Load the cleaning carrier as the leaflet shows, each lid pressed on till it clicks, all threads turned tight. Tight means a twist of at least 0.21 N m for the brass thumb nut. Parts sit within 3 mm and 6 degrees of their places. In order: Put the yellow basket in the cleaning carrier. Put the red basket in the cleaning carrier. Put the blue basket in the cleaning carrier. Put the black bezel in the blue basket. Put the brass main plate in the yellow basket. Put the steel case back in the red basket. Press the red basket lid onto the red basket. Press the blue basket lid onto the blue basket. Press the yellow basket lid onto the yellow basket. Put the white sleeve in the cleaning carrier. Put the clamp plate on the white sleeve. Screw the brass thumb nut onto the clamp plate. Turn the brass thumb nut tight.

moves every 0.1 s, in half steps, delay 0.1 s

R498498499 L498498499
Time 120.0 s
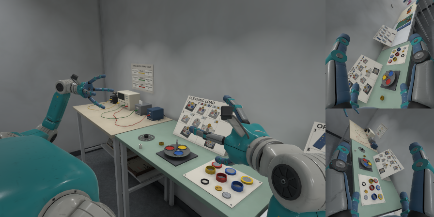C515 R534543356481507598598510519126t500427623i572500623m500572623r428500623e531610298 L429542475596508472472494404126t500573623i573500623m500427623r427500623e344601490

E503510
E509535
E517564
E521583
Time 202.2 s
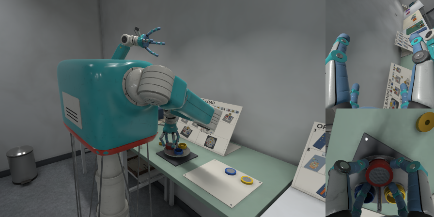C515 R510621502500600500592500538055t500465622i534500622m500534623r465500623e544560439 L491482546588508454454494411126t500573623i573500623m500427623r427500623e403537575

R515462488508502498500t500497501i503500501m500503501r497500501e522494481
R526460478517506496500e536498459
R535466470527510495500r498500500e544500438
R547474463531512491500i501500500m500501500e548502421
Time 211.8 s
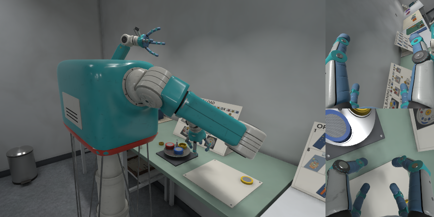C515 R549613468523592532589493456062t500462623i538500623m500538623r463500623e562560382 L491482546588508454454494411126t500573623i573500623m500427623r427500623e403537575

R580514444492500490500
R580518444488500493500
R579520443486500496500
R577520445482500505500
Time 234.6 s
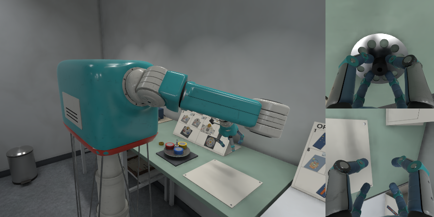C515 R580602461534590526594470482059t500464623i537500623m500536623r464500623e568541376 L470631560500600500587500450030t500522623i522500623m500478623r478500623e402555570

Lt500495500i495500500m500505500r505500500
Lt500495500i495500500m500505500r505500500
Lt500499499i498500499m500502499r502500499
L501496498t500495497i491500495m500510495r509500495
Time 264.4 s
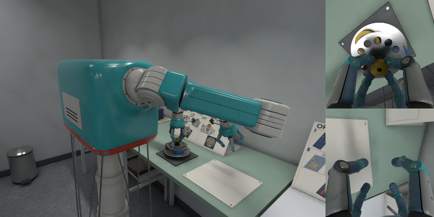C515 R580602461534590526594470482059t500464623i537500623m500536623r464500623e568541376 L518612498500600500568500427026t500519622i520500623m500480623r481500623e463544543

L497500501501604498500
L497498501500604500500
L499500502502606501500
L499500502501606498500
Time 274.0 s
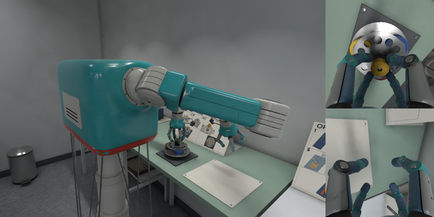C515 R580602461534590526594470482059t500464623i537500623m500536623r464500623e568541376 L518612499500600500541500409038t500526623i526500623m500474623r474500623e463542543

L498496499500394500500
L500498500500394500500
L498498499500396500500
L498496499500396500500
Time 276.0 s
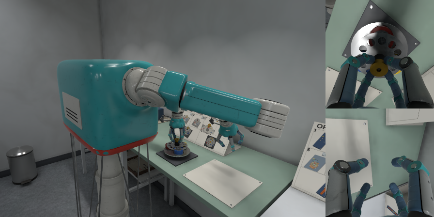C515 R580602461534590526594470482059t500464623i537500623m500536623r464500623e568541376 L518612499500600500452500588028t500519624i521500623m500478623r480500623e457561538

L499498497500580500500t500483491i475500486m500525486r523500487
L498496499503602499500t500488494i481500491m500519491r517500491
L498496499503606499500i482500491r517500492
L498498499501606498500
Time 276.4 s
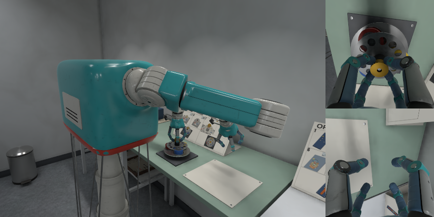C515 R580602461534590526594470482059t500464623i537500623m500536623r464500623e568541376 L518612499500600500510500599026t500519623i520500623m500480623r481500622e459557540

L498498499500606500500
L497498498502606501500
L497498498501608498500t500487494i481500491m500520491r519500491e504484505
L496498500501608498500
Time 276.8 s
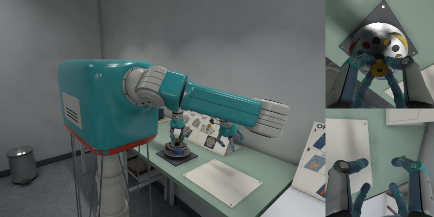C515 R580602461534590526594470482059t500464623i537500623m500536623r464500623e568541376 L518612499500600500579500561026t500519623i520500623m500480623r480500623e461551542

L496498500501606498500t500485492i478500489m500522489r521500489
L496498500503606499500t500483491i476500487m500524487r523500487
L496498500502608501500t500482490i475500486m500525486r524500486
L497498501502608501500
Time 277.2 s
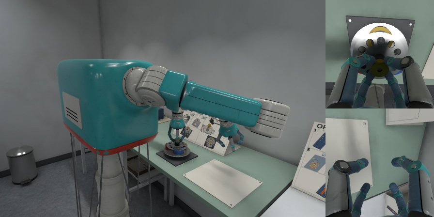C515 R580602461533590526594470482059t500464623i537500623m500536623r464500623e568541376 L518612499500600500596500474025t500519623i519500623m500480623r481500622e462546543

L497498501501606498500
L497498501501606498500
L497498501501606498500
L497498501501592498500
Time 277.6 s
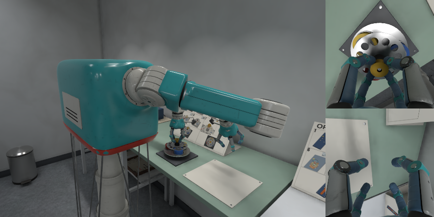C515 R580602461534590526594470482059t500464623i537500623m500536623r464500623e568541376 L518612498501600500547500412025t500519623i519500623m500480623r481500622e463542543

L496498502502572501500
L497498501502564501500
L497498501500562500500
L497498501501560498500
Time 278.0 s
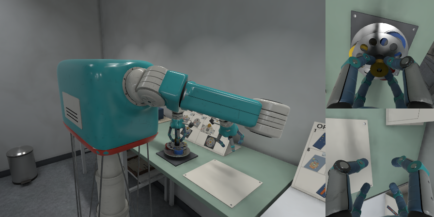C515 R580602461534590526594470482059t500464623i537500623m500536623r464500623e568541376 L518612498500600500503500400025t500519623i520500623m500480623r481500622e464540543

L497498501501560498500t500484492i477500488m500522489r521500489e499500502
L497498501500562500500t500482491i475500486m500525487r524500487
L497498501500562500500t500484491i476500487m500523488r522500488
L499498502500562500500t500483491m500524487
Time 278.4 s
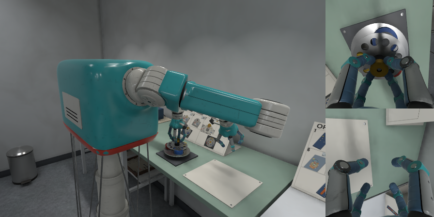C515 R580602461534590526594470482059t500464623i537500623m500536623r464500623e568541376 L518612498500600500457500410025t500518623i520500623m500480623r481500622e464539543

L499498502501562498500t500482490i474500485m500525486r523500486
L499498502501562498500
L499498502502562501500
L499498502502562501500
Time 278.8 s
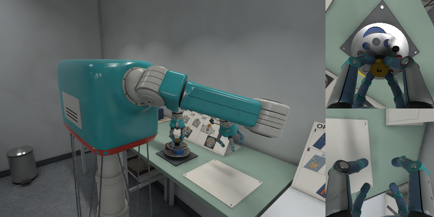C515 R580602461534590526594470482059t500464623i537500623m500536623r464500623e568541376 L518612499500600500418500443025t500518623i520500623m500480623r481500622e465537543

L499498502501560498500
L497498501501548498500
L498498499500534500500
L500498500500486500500
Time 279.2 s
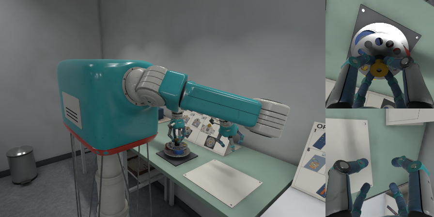C515 R580602461534590526594470482059t500464623i537500623m500536623r464500623e568541376 L518612499500600500403500475026t500518622i520500623m500479623r481500622e465536543

hold
Lt500483491m501526486r523500488
L500498500500500500500
hold
L500498500500514500500
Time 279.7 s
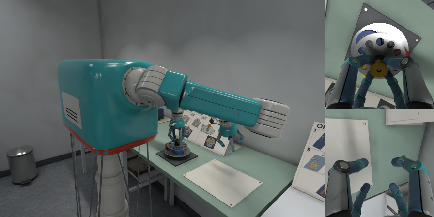C515 R580602461534590526594470482059t500464623i537500623m500536623r464500623e568541376 L518612499501600500407500464025t500518622i520500623m500479623r481500622e465536543

L500498500500536500500
L500498500500540500500
hold
L501498498500508500500
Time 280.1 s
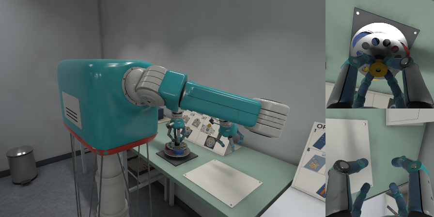C515 R580601461534590526594470482059t500464623i537500623m500536623r464500623e568541376 L518612499500600500401500483025t500517622i521500623m500479623r482500622e465536543

Lm501527486r522500488
Lm501527486
Lt500492496i485500494m501514494r512500495
Lt500501500i499500500m500501500r501500500
Lt500502500i501500500m500499500r499500500
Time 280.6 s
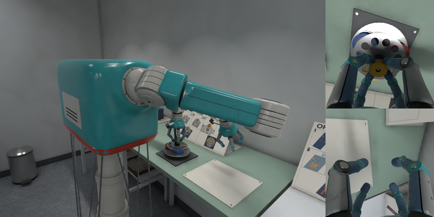C515 R580601461534590526594470482059t500464623i537500623m500536623r464500623e568541376 L518612499500600500401500484027t500518623i522500624m500478623r481500623e465536543

Lt500502500i502500500m500497500r497500500
L499498497t500503499i503500499m500496499r497500499
Lt500508500i507500500m500492500r492500500
Lt500509500m500494500r492500500
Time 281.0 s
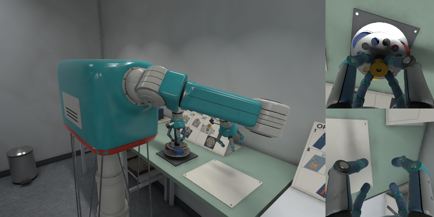C515 R580602461534590526594470482059t500464623i537500623m500536623r464500623e568541376 L518612499500600500401500485033t500522622i524500623m500475623r478500622e465536543

Li505500500r493500501
hold
hold
L498486499501500498500t500500501
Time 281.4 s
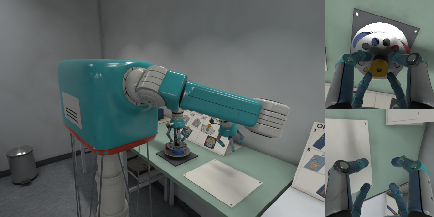C515 R580602461534590526594470482059t500464623i537500623m500536623r464500623e568541376 L518612499500600500401500485046t500530623i530500623m500470623r471500623e465536543

L496468502500498496500
L495454508499496490500
L491452514500492481500
L486452522500488474500
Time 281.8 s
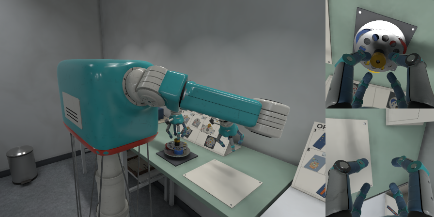C515 R580602461534590526594470482059t500464623i537500623m500536623r464500623e568541376 L518605500506600500402506483046t500530623i530500623m500470623r471500623e464532546

L481456533499486471500
L478462550501482472500
L473470566503480473500
L471482576501480479500
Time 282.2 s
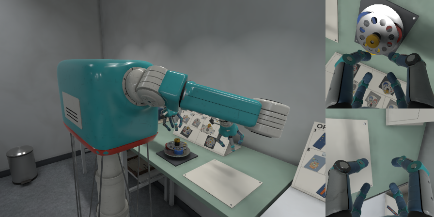C515 R580602461534590526594470482059t500464623i537500623m500536623r464500623e568541376 L514596512530595504409530470046t500530624i530500623m500470623r471500623e450525561

L468492584502478489500
L468500588504476493500
L467508590506476494500
L467514586507476493500
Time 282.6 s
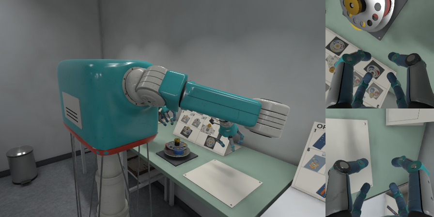C515 R580602461534590526594470482059t500464623i537500623m500536623r464500623e568541376 L508596529535593511417536457046t500530624i530500623m500470623r471500623e439524568

L470516578504478490500
L477514563503484492500
L483512549502490494500
L489508529
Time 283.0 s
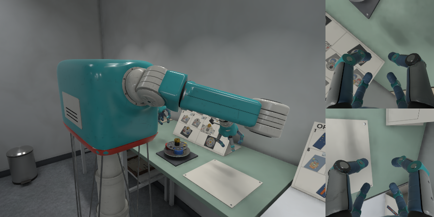C515 R580602461534590526594470482059t500464623i537500623m500536623r464500623e568541376 L502600545538590519426542447046t500530624i530500623m500470623r471500623e426526573

L495502511
hold
hold
hold
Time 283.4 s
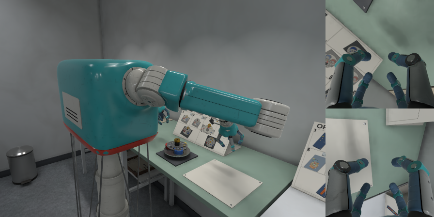C515 R580602461534590526594470482059t500464623i537500623m500536623r464500623e568541376 L501601548539590519427543446046t500530624i530500623m500470623r471500623e423527574

hold
L498496499
hold
hold
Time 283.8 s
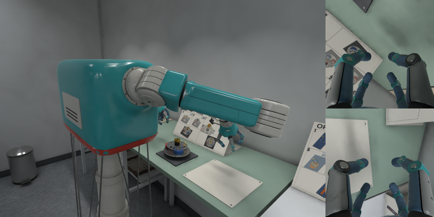C515 R580602461534590526594470482059t500464623i537500623m500536623r464500623e568541376 L501601548539590519427543446046t500530624i530500623m500470623r471500623e423527574

hold
hold
hold
hold
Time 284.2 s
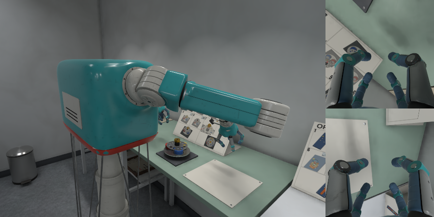C515 R580602461534590526594470482059t500464623i537500623m500536623r464500623e568541376 L501601548539590519427543446046t500530624i530500623m500470623r471500623e423526574

done
